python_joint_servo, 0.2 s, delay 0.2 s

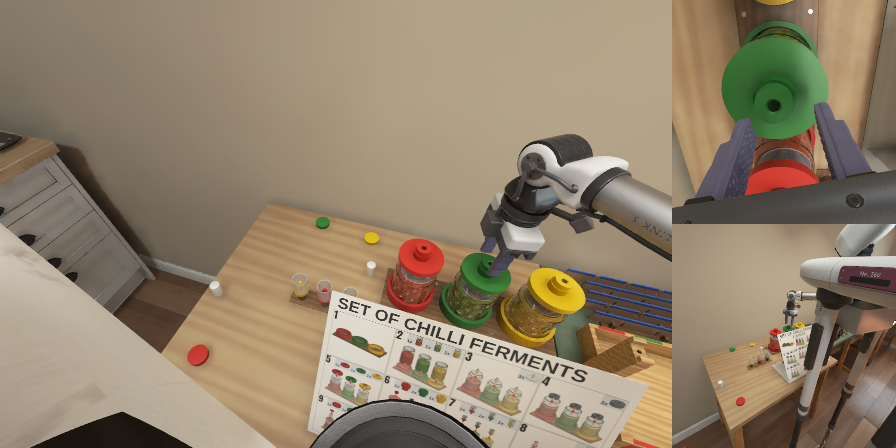R joints 64 107 -89 114 -74 84 -64, 684 -43 215, 1 0 -100, -91 -41 0, 46. Torso joints 678. Base. Camera 239 41 670, 59 35 -73, 51 -86 0
arm.servo_j([1.114, 1.870, -1.550, 1.989, -1.296, 1.467, -1.123])
arm.gripper.move(0.046)
torso.move(0.678)
base.move(0.000, 0.000, 0.000)

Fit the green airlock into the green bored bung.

arm.servo_j([1.067, 1.870, -1.459, 2.200, -1.271, 1.485, -0.852])
arm.gripper.move(0.052)
